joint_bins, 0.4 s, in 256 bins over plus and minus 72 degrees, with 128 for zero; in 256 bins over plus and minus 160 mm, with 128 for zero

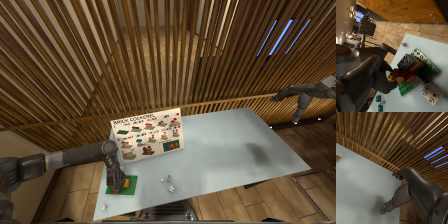R joints 31 101 -22 110 -88 60 -162, 394 -469 444, 0 0 -100, 100 0 0, 96, tips 15 -12 123, 21 106 124, 4 106 125, -13 107 122, -28 104 102. L joints 46 56 -89 97 101 -78 -158, 220 241 63, -3 -40 -92, 100 -5 -1, 14, tips 13 -28 124, 15 -68 125, 7 -45 62, -10 -43 56, -22 -42 51. Torso joints 386. Base. Head 0 46. Camera 70 -2 759, 70 0 -72, 0 -100 0

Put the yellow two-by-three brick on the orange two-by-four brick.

128 128 127 128 128 128 128 255 128 128 128 128 128 128 128 128 128 128 128 128 128 128 128 128 128 128 129 128 128 129 48 125 145 132 125 109 133 128 128 128 128 128 128 128 128 128 128 128 128 128 128 128
